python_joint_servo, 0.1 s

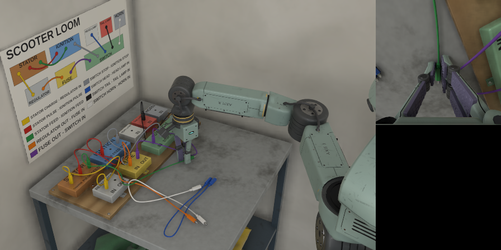R joints 55 98 -87 81 -84 96 -45, 793 -150 18, -1 -3 -100, 95 -31 0, 10. Torso joints 579. Base. Camera 67 708 892, 53 -64 -56, -77 -64 -1
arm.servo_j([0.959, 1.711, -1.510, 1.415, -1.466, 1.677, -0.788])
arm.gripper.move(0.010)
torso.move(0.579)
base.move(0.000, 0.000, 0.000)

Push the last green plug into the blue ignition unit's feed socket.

arm.servo_j([0.953, 1.728, -1.490, 1.399, -1.450, 1.683, -0.776])
arm.gripper.move(0.000)
